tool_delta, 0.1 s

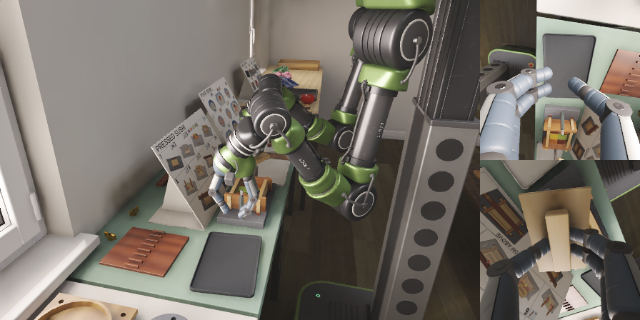R 38 460 1095, -1 100 0, 75 1 -66, 18, tips 0 -18 144, 12 17 146, -12 17 146. L -11 419 664, 0 100 0, -98 0 19, 20, tips 0 19 145, 12 -18 146, -12 -18 147. Base. Camera 1428, 0 41 91, 100 0 0

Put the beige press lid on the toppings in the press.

R461531544496501454485t500514494i500487495m500487495 L500500500500500500501t500500500i500500500m500501500
